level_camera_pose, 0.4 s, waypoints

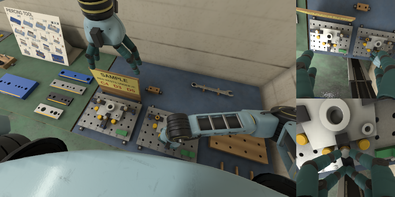R 93 576 100, 0 100 0, 87 -1 -50, 10, tips 18 -14 130, 19 13 131, -19 6 130, -19 -4 130. L -95 257 261, 0 100 0, 99 0 -15, 112, tips 19 66 131, 19 -66 131, -19 -66 131, -19 66 131. Base. Camera 653, 0 87 49, 100 0 0
R523644275500600500587499450010t500500500i500500500m500500500r500500500 L476564315500600500599500485112t500500500i500500500m500500500r500500500 B500500500

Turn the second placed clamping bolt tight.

R522644276500600500561500421000t501521490i500467479m500470480r500529479
